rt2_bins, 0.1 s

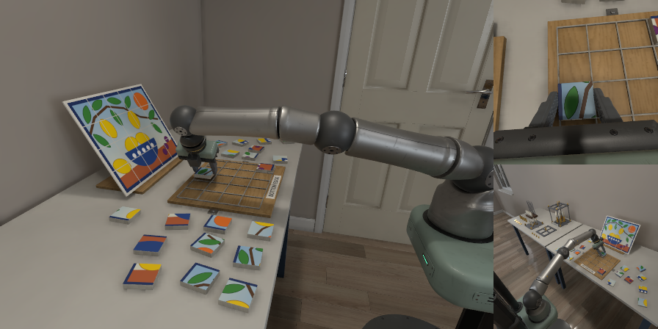R 761 -21 41, 0 -56 -83, -100 0 0, 53. Base. Camera 445 789 415, 20 -90 -38, -97 -23 2

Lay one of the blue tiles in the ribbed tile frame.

0 128 128 126 128 128 128 162 128 128 128
